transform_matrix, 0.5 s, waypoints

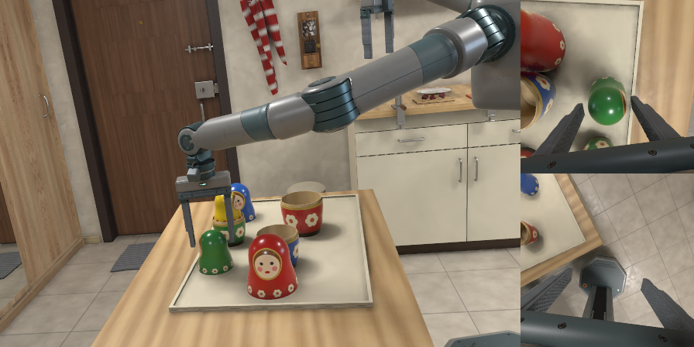R 443 12 1311, 0 0 -100, 0 -100 0, 128. L 543 723 943, -1 0 -100, 72 69 -1, 86. Base. Camera -365 1520 1461, 64 -71 -29, -76 -64 -11
right matrix: 1.000 0.000 -0.002 0.443 0.000 -1.000 -0.002 0.012 -0.002 0.002 -1.000 1.311; gripper: 0.128
left matrix: -0.691 0.723 -0.006 0.543 0.723 0.691 -0.002 0.723 0.003 -0.006 -1.000 0.943; gripper: 0.086
base: 0.000 0.000 0.000

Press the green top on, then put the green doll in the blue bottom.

right matrix: 1.000 0.000 -0.001 0.442 0.000 -1.000 -0.001 0.012 -0.001 0.001 -1.000 1.311
left matrix: -0.688 0.726 -0.001 0.543 0.726 0.688 -0.003 0.722 -0.001 -0.003 -1.000 0.926
base: 0.000 0.000 -0.001
